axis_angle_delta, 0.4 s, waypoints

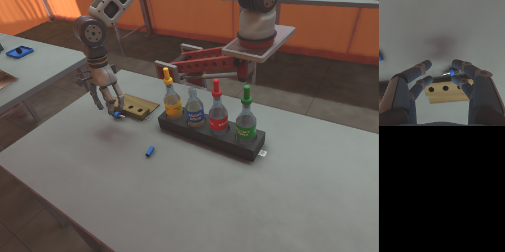R 121 -711 88, 1 -13 -99, -100 1 -2, 39, tips 18 -28 147, 18 28 147, -18 27 146, -18 -27 146. Base. Camera 826 -1050 582, -53 53 -66, 77 62 -13

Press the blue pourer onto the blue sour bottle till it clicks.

position: -3.6 0.2 -3.3; rotation: 0.99 0.15 0.06 7.1; gripper: 3.9; thumb: 0.0 0.0 0.0; index: 0.0 0.0 0.0; middle: 0.0 0.0 0.0; ring: 0.0 0.0 0.0
base: 0.0 0.0 0.0
